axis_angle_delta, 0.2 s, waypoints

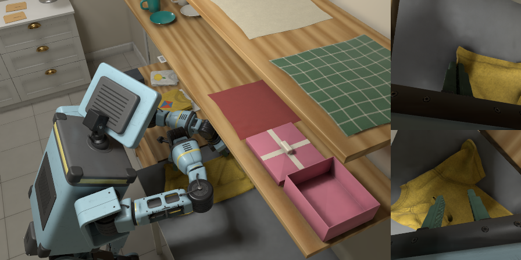R 433 21 111, 0 11 -99, 63 77 9, 43. L 701 56 18, 41 -12 -90, -2 -99 13, 2. Base. Camera 80 -1046 1449, 27 65 -71, 91 -41 -2

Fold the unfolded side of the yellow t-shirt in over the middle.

right position: 0.1 2.1 -1.0; rotation: -0.25 -0.15 0.96 3.5
left position: 0.0 0.2 0.4; rotation: -0.98 0.04 -0.17 5.7; gripper: 0.0
base: 0.0 0.0 0.0
